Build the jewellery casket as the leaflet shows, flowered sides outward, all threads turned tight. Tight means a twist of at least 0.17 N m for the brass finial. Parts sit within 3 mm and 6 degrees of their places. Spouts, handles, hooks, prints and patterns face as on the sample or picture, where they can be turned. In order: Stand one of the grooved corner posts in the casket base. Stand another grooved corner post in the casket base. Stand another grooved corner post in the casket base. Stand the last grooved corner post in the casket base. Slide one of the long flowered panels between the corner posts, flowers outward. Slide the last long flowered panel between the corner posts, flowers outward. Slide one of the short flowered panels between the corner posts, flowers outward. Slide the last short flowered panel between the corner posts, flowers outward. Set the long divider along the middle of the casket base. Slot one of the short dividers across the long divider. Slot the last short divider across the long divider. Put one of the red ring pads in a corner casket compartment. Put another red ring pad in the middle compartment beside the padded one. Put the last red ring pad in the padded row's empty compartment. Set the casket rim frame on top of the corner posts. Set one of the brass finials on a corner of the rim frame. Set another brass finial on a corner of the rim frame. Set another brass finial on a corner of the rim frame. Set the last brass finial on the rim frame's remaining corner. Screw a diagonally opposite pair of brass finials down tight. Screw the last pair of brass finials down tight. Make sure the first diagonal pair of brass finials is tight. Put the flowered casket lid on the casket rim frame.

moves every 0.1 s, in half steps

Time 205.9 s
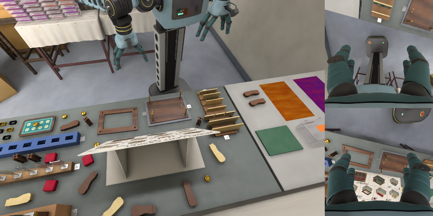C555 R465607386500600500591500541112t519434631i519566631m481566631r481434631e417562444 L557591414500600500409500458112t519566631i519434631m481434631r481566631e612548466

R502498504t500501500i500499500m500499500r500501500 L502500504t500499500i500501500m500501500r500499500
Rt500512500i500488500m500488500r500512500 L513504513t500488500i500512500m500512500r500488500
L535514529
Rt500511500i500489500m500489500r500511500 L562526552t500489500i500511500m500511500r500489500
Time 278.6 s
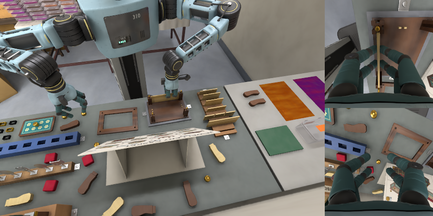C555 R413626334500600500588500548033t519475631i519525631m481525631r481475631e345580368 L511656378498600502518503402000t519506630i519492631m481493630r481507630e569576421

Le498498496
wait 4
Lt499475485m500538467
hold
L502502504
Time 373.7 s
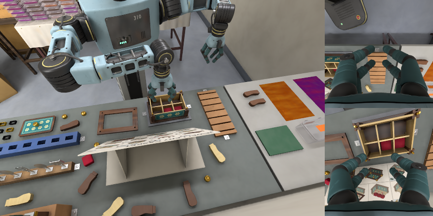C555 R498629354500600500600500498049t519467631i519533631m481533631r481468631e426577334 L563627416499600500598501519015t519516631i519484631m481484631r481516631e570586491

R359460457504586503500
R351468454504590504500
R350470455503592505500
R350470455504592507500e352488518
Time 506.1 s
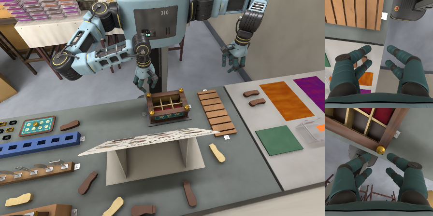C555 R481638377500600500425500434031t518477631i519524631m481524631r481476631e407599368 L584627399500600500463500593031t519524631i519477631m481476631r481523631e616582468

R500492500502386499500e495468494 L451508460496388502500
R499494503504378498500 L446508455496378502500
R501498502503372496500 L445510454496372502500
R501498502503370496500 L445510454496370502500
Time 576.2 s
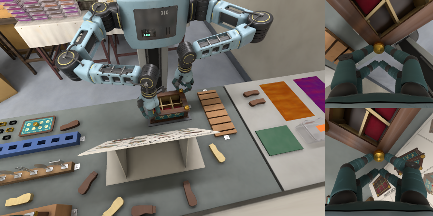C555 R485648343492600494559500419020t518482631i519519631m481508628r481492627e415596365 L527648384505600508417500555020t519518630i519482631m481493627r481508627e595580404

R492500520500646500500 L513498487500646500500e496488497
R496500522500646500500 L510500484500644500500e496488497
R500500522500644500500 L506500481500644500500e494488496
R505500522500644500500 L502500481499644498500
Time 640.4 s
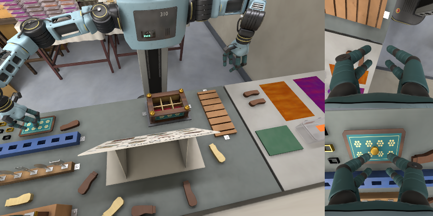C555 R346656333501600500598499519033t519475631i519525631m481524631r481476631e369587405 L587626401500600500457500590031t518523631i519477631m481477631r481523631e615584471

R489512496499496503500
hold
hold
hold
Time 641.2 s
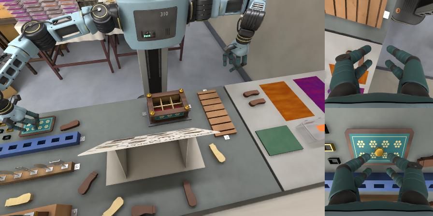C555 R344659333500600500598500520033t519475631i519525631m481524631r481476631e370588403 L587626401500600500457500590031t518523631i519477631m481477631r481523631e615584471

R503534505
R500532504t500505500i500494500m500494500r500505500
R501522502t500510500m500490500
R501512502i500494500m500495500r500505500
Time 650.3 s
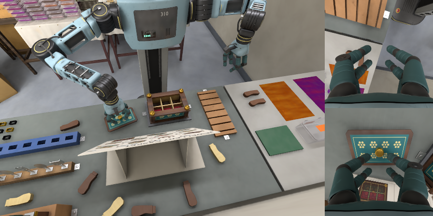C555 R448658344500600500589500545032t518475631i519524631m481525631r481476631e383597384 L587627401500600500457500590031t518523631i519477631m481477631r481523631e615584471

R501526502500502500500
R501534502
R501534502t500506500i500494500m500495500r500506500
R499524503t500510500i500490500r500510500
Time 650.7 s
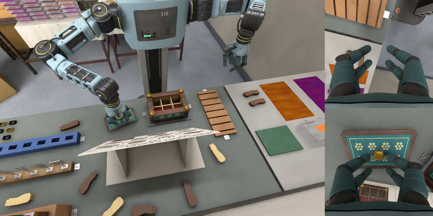C555 R449663344500600500590500544030t518477631i519523631m481524631r481476631e384599384 L587627401500600500457500590031t518523631i519477631m481477631r481523631e615584471

R499514503t500505500i500495500m500495500r500505500
R499506503t500505500i500495500m500495500r500505500
Rt501500500i500501500m500495500r500503500
Rt500503499i500495499m500496499r500504499
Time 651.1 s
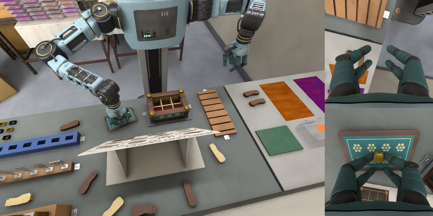C555 R449664344500600500590500544019t519483631i519518631m481518631r481484631e384599384 L587626401500600500457500590031t518523631i519477631m481477631r481523631e615584471

Rt500509497i500485495m500487495r500513495
Rt500515493i500476489m500480490r500521490
Rt500516492i500475487m500479489r500521489
Rt500517493i500474488m500486493r500514493
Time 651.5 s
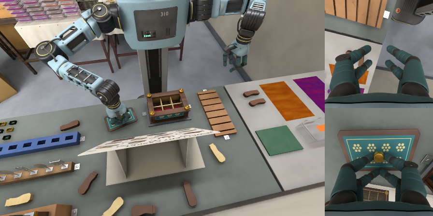C555 R449665344500600500590500544015t519484630i519516631m481506627r481495627e384599384 L587627401500600500457500590031t518523631i519477631m481477631r481523631e615584471

hold
R498494501r500513493
R498486501i500474488
R499468503
R499454503t500515494i500476488m500488494r500511494e496480497
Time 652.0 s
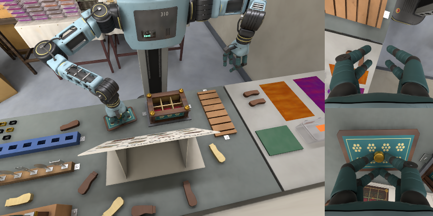C555 R448662344500600500590500544015t519485630i519516631m481506627r481495627e384599384 L587627401500600500457500590031t518523631i519477631m481477631r481523631e615584471

R501458502i500477489m500489495r500510495
Rt500514495m500490495
Ri500478490r500509495
Rt500513495m500491495
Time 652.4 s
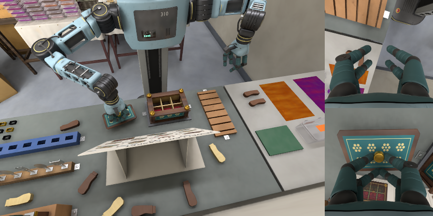C555 R449658344500600500590500544015t519485631i519516631m481507627r481495627e384596384 L587627401500600500457500590031t518523631i519477631m481477631r481523631e615584471

Ri500479491m500492496r500508496
Rt500512496i500480492m500493497r500507497
R504486503t500516494i500475488m500488494r500512494
R512464505t500516493i500474487m500487493r500513493
R524434508500502500500t500517493m500486493
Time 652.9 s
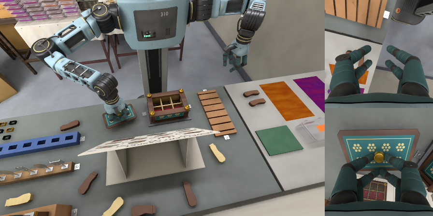C555 R449656344500600500590500544015t519485631i519516631m481507627r481495627e384596383 L587626401500600500457500590031t518523631i519477631m481477631r481523631e615584471

R535406512500504500500i500473487
R553392516502508499500
R573396519502510499500
R598418525502514499500
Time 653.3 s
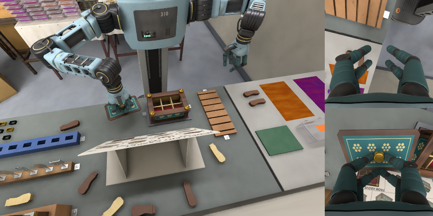C555 R458639346500600500591500540015t519485631i519516631m481506627r481495627e389593378 L587626401500600500457500590031t518523631i519477631m481477631r481523631e615584471

R617450528500516500500e588492435
R631476533502518499500
R636494534502518499500
R637504536502518499500
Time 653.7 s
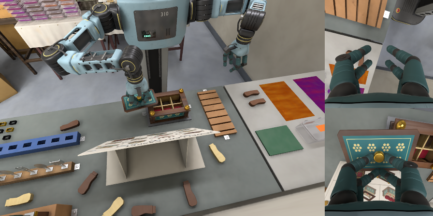C555 R479633351500600501595500531015t519485631i519516631m481506627r481495627e406592367 L587627401500600500457500590031t518523631i519477631m481477631r481523631e615584471

R637514536501518497500
R627520535501516497500
R612526531501514497500
R582530521499510498500
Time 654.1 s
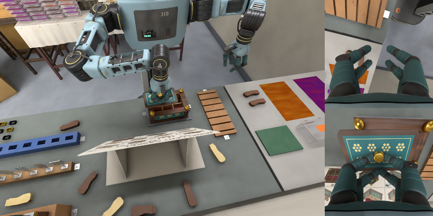C555 R501636356500600502598500522015t519485631i519516631m481506627r481495627e426595362 L587627401500600500457500590031t518523631i519477631m481477631r481523631e615584471

R547536514
R520532508
R504522503
hold
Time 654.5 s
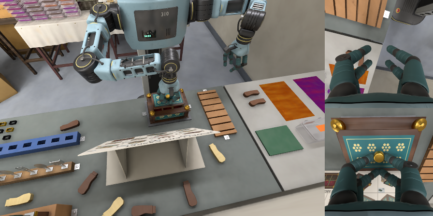C555 R508641358500600501598500519015t519485631i519516631m481506627r481495627e432597362 L587627401500600500457500590031t518523631i519477631m481477631r481523631e615584471

hold
hold
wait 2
Rt500516493i501473486r500513492
R496498502
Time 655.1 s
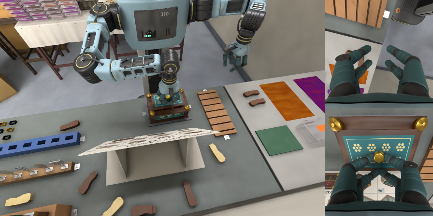C555 R508642358501600501598499519015t519485631i519516631m481506627r481495627e431597362 L587627401500600500457500590031t518523631i519477631m481477631r481523631e615584471

R495498503
hold
hold
hold
R499508503
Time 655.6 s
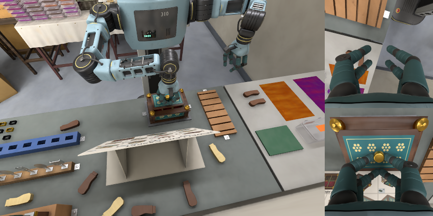C555 R507642358501600501598499519015t519485631i519516631m481506627r481495627e431597362 L587627401500600500457500590031t518523631i519477631m481477631r481523631e615584471

R499518503499500498500
R499524503
R498522501e498504501
R498518501
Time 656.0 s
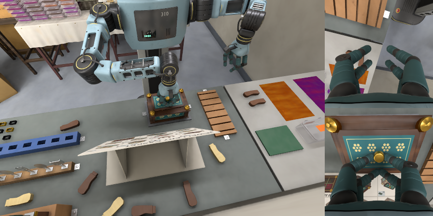C555 R508645358501600501598499519015t519485631i519516631m481506627r481495627e431599363 L587627401500600500457500590031t518523631i519477631m481477631r481523631e615584471

R498514501
Ri501473486
Ri501473486
Ri501473486
Ri501473486
Ri501473486
Ri501473486
R496502502t500508497i501486494m500493496r500507496
Rt500501500i500501500m500501500r500501500
Rt500498500i500502500m500502500r500498500
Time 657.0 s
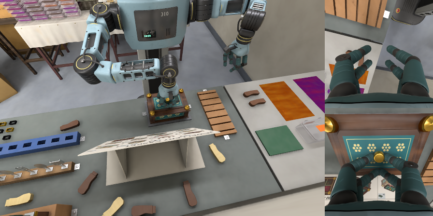C555 R507647358501600501598499519017t519484631i519517631m481507628r481495627e430599363 L587627401500600500457500590031t518523631i519477631m481477631r481523631e615584471

R499500503t500496500i500504500m500504500r500496500
R499486503t500491500i500507500m500510502r500488502
R498464501t500491500i500507499m500512502r500486502
R496444502498500501500t500495501i500504500m500512503r500487503
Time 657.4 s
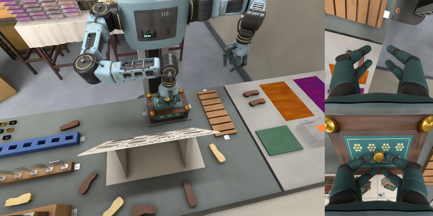C555 R508645358501600501598499519031t519476631i519524631m481515629r481486629e431598363 L587627401500600500457500590031t518523631i519477631m481477631r481523631e615585471

R496438502t500499500i500501500r500491502
R499448503499500503500m500505501
R498468501r500497501
hold
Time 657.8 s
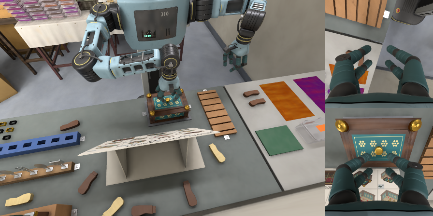C555 R508637358500600500598500519033t519475631i519525631m481523631r481477631e432594362 L587627401500600500457500590031t518523631i519477631m481477631r481523631e615585471

Rm500501500r500498500
hold
Rr500499500
R495498503t500494500i500506500m500507500r500493500
R475488504t500492500i500508500m500509500r500491500
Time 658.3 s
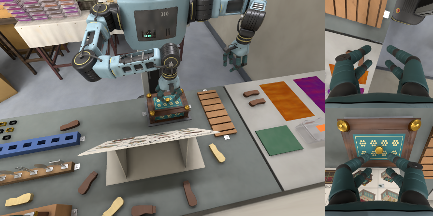C555 R507636358500600500598500519035t519474631i519526631m481525631r481475631e432594362 L587627401500600500457500590031t518523631i519477631m481477631r481523631e615584471

R450476503t500493500e453486501
R417460504e421464504
R393450505e403454511
R383444507
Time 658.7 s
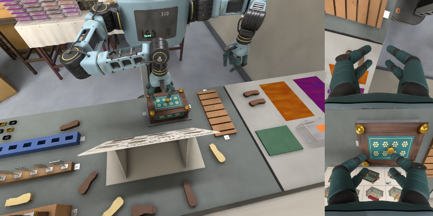C555 R496631358500600500598500519048t519467631i519532631m481532631r481467631e420590362 L587627401500600500457500590031t518523631i519477631m481477631r481523631e615584471

R385446507i500501500
R403454507e416468529
R426466504e437468525
R455480505e460474518
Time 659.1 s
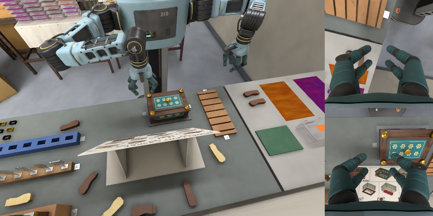C555 R479623359501600500598499519049t519467631i519533631m481533631r481467631e404584367 L587627401500600500457500590031t518523631i519477631m481477631r481523631e615585471

R479490502
hold
hold
hold
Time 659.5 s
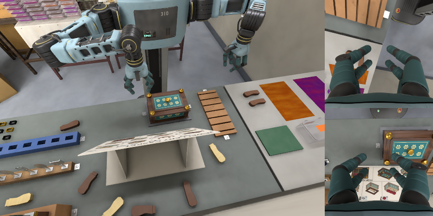C555 R477622359500600500598500519049t519467631i519533631m481533631r481467631e402583368 L587627401500600500457500590031t518523631i519477631m481477631r481523631e615584471

hold
hold
hold
hold
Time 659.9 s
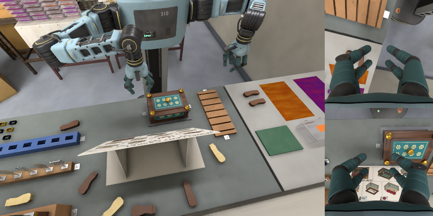C555 R477622359500600500598500519049t519467631i519533631m481533631r481467631e402583368 L587627401500600500457500590031t518523631i519477631m481477631r481523631e615584471

hold
hold
hold
hold
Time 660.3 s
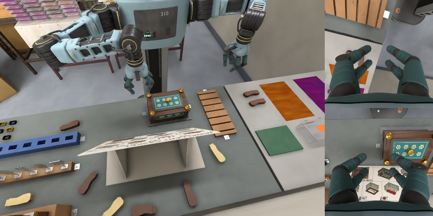C555 R477622359500600500598500519049t519467631i519533631m481533631r481467631e402583368 L587627401500600500457500590031t518523631i519477631m481477631r481523631e615584471

done
